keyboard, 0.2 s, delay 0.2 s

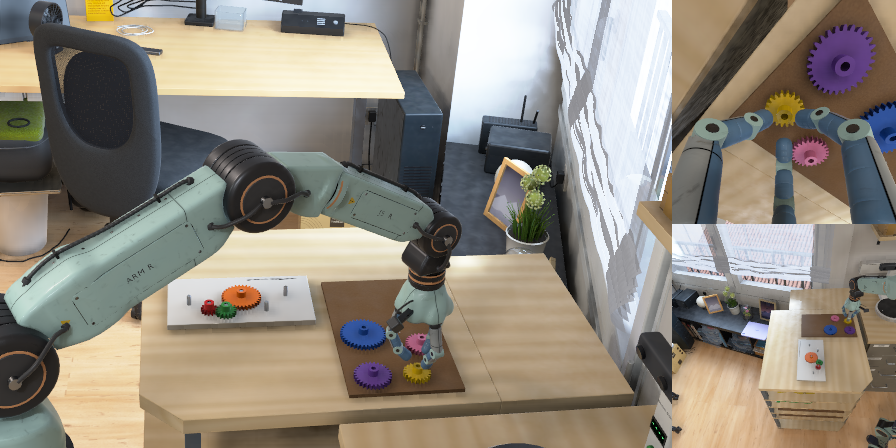R 202 987 1293, 4 100 2, -41 0 91, 27, tips 0 -21 146, 18 11 146, -19 11 146. Base. Camera 1042, 3 50 87, 100 -6 0

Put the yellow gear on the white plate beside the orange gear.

> f6
